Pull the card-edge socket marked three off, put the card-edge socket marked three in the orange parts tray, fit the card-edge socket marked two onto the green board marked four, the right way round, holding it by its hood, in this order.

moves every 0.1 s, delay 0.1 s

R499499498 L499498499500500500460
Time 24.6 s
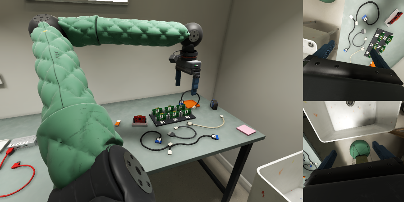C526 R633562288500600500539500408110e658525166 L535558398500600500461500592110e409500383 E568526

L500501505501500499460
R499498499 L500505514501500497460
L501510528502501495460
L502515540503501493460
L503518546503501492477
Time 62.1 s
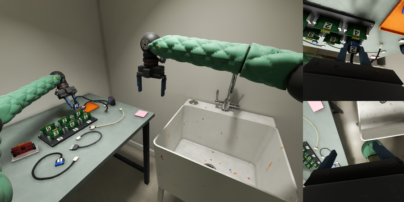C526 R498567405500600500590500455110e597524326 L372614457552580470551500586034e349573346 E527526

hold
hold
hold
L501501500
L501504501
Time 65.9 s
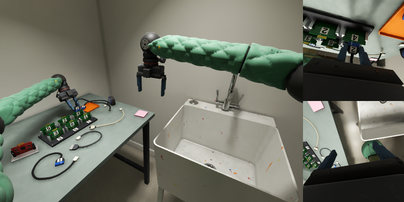C526 R498567405500600500590500455110e597524326 L372619458552580470550500586034e350574346 E527526

L500500499
L500503499
hold
L500501499500500501526
L500500499
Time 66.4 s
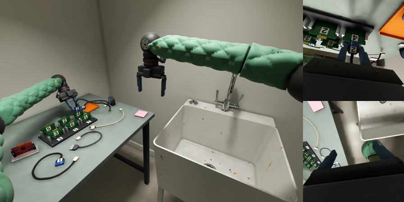C526 R498567406500600500590500455110e597524327 L372619458552580470550500587034e350575347 E527526

hold
L501499498501500500500
L501497498
L497492499
L494486501
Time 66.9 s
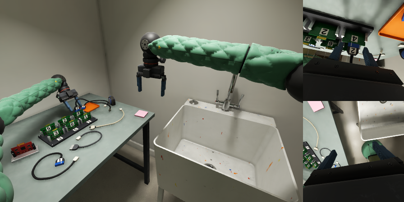C526 R498567405500600500590500455110e597524326 L372619458552580470550500587060e350575346 E527526

L490477505
L487471507
L487472506
L490477504e520489521
L492479503e519484520
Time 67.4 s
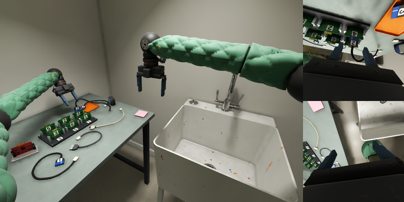C526 R498567405500600500590500456110e597524326 L365608462552580470550500587060e354571352 E527526

L491478503e519479520
L492479503e521478521
Re491504504 L493480502e522479520
L496488500e518488517
hold
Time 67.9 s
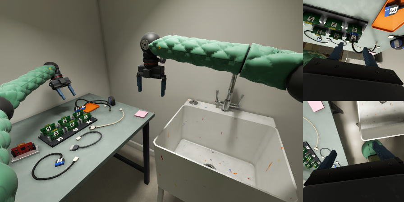C526 R498567405500600500590500455110e597524326 L361599464552580470550500587060e357561355 E527526

hold
hold
hold
hold
L502498498
L503498498
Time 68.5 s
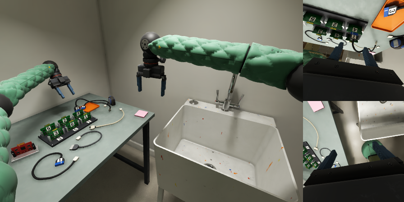C526 R498567405500600500590500456110e597524326 L361598464552580470550500587060e357559355 E527526

hold
hold
hold
hold
hold
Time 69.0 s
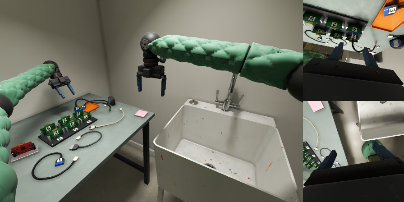C526 R498567405500600500590500455110e597524326 L361598464552580470550500587060e357559355 E527526

hold
hold
hold
hold
hold
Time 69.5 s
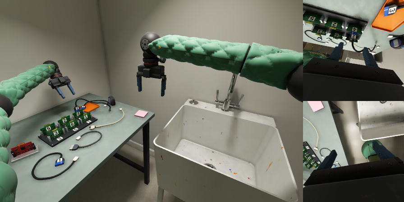C526 R498567405500600500590500455110e597524326 L361598464552580470550500587060e357559355 E527526

done
